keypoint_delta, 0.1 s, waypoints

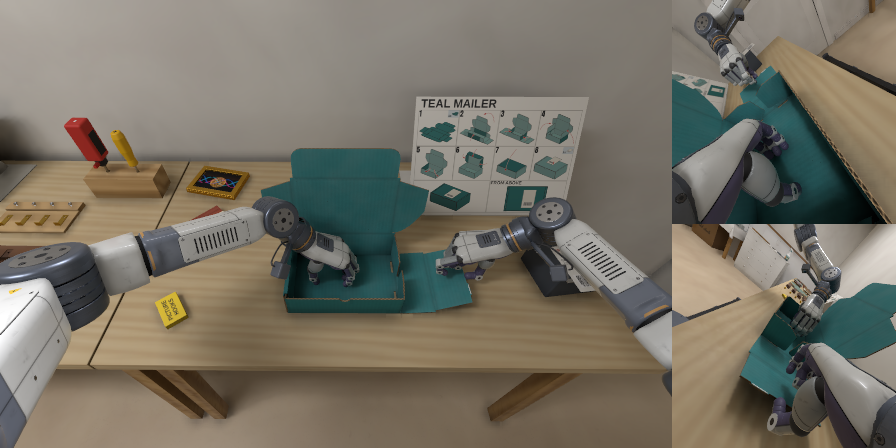R 260 617 402, -24 97 1, -97 -24 0, 24, tips 17 20 106, 17 75 108, 6 43 74, -10 40 66, -22 38 59. L -9 634 402, 0 100 1, -100 0 0, 50, tips 14 -12 125, 21 -78 125, 4 -76 125, -12 -76 121, -28 -79 109. Base. Head 0 48. Camera 652, 0 74 67, 100 0 0

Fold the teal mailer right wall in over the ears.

R498497502493499499502500499t500502499i500500500m500501500r500501500l500500500 L499514499518500498478501498t501488499i501497500m501499501r500500500l500501500 B500500500 E502500
